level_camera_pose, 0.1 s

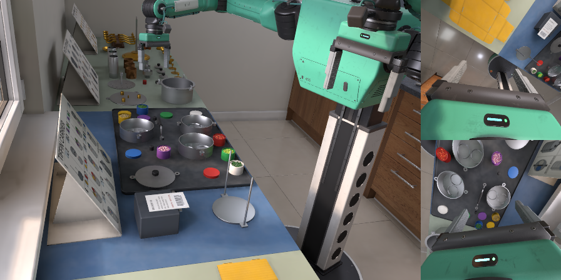R -171 435 1431, 5 99 -15, -68 -7 -73, 110. L 294 217 669, 0 100 0, -60 0 80, 110. Base. Camera 1504, 5 46 89, 99 -10 0
R457609608505599485432493427110 L574554417500600500440500580110 B500500500

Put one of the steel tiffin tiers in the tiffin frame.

R452615606504599488419497442110
